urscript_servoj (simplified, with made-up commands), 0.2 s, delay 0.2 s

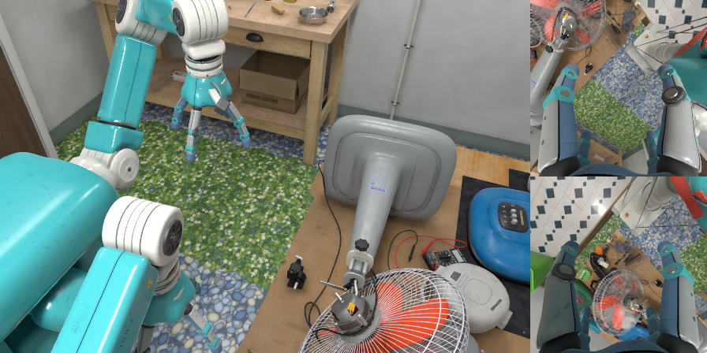R joints 103 24 -50 92 105 -112 5, 353 19 1190, 0 -1 -100, 0 100 -1, 126, tips 0 -73 123, 72 0 123, 0 72 123, -72 0 123. L joints 8 139 32 105 -30 103 -52, 259 336 1298, 0 -2 -100, 0 -100 2, 126, tips 0 73 123, 73 0 123, 0 -73 123, -73 0 123. Torso joints 459. Camera 600 -228 1776, -28 69 -67, 92 38 0
right: servoj([1.7977, 0.4134, -0.8700, 1.5993, 1.8297, -1.9633, 0.0879])
right: rq_move(0)
right: set_thumb([0.000, -0.073, 0.123])
right: set_index([0.072, 0.000, 0.123])
right: set_middle([0.000, 0.072, 0.123])
right: set_ring([-0.072, 0.000, 0.123])
left: servoj([0.1438, 2.4252, 0.5553, 1.8399, -0.5259, 1.7984, -0.9161])
left: rq_move(0)
left: set_thumb([0.000, 0.073, 0.123])
left: set_index([0.073, 0.000, 0.123])
left: set_middle([0.000, -0.073, 0.123])
left: set_ring([-0.073, 0.000, 0.123])
set_torso([0.459])

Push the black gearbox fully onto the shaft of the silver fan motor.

right: servoj([1.7969, 0.4125, -0.8713, 1.5985, 1.8286, -1.9624, 0.0873])
left: servoj([0.2004, 2.3312, 0.3940, 1.7996, -0.5929, 1.7292, -0.9779])
